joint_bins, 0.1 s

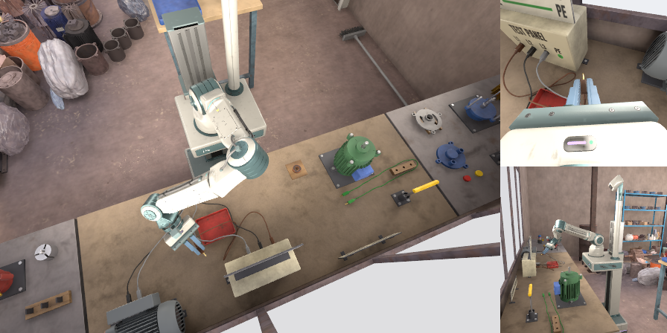R joints -11 68 -68 117 117 95 46, 562 -205 124, 69 34 -64, 45 -89 0, 12. Torso joints 543. Base. Camera 689 -75 1044, -37 16 -92, 35 94 2

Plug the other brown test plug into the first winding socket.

138 130 129 121 132 126 132 0 128 128 128 128
